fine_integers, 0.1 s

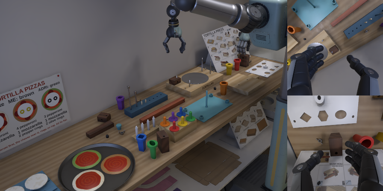R 413 -323 118, 0 1 -100, -3 100 1, 59, tips 0 -41 145, 23 35 146, 0 35 147, -23 35 147. L 478 350 309, 0 -1 -100, 64 76 -1, 62, tips 0 41 144, 23 -39 146, 0 -39 147, -23 -39 147. Base. Camera -747 1620 949, 68 -56 -47, -66 -75 -8
41274,-32297,11842,-500,31405,113,5850,0,-4106,14536,2303,3486,14650,0,3515,14665,-2303,3506,14654,47766,34969,30906,10777,29482,-151,6200,0,4087,14448,2303,-3874,14634,0,-3883,14661,-2303,-3865,14668,0,0,0

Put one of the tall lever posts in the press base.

41238,-32294,11876,-508,31399,112,5646,0,-3879,14488,2303,3427,14648,0,3441,14663,-2303,3444,14652,47723,34965,30908,10794,29472,-150,6325,0,4124,14449,2303,-3852,14638,0,-3874,14663,-2303,-3899,14671,7,1,-2
